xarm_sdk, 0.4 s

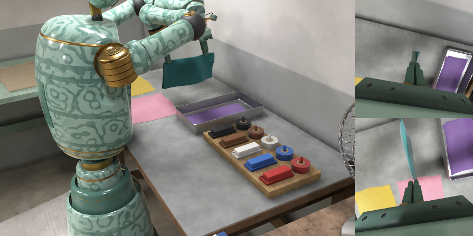R 394 133 192, 27 0 -96, -1 -100 0, 2. L 575 132 189, 18 0 -98, -1 -100 0, 2. Base. Camera -163 -1291 689, 33 83 -45, 91 -41 -8
right.set_servo_cartesian([394.1, 132.7, 192.0, 179.8, -15.6, -0.3])
right.set_gripper_position(17)
left.set_servo_cartesian([574.7, 132.3, 188.8, 179.9, -10.6, -0.4])
left.set_gripper_position(16)
base.move(0.0, 0.0, 0.0)

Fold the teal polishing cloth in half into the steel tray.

right.set_servo_cartesian([399.0, 133.0, 189.7, 179.8, -15.3, -0.3])
right.set_gripper_position(10)
left.set_servo_cartesian([579.2, 132.8, 185.4, 179.9, -10.4, -0.4])
left.set_gripper_position(8)
base.move(0.6, -107.6, 0.1)
